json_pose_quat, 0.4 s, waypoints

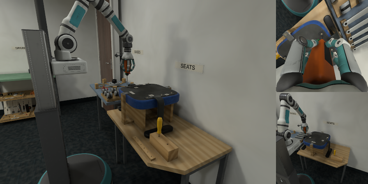R 530 76 406, -2 1 -100, 100 5 -2, 39, tips 0 -29 146, 25 -6 145, 9 22 145, -22 21 146, -27 -10 146. Base. Camera -3 -1123 608, 45 84 -30, 88 -47 1
{"arm": {"position": [0.530, 0.076, 0.406], "rotation": [0.010, -0.690, -0.724, 0.003], "gripper": 0.039, "thumb": [0.000, -0.029, 0.146], "index": [0.025, -0.006, 0.145], "middle": [0.009, 0.022, 0.145], "ring": [-0.022, 0.021, 0.146], "little": [-0.027, -0.010, 0.146]}, "base": [0.000, 0.000, 0.000]}

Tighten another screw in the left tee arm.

{"arm": {"position": [0.534, 0.078, 0.418], "rotation": [0.005, -0.728, -0.686, 0.005], "gripper": 0.024, "thumb": [0.000, 0.001, 0.128], "index": [-0.013, 0.005, 0.116], "middle": [-0.010, -0.012, 0.116], "ring": [0.005, -0.010, 0.118], "little": [0.014, 0.003, 0.117]}}
